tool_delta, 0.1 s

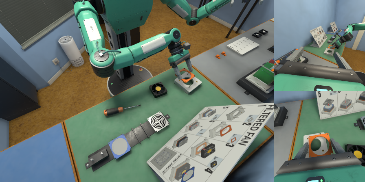R 250 534 474, 42 72 -56, -80 0 -60, 79. L 558 306 751, -43 18 -88, -85 23 47, 110. Base. Camera 630, -3 83 56, 100 4 0

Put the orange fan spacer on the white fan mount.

R497474496500500499496 L500500500500500500500 B500500500
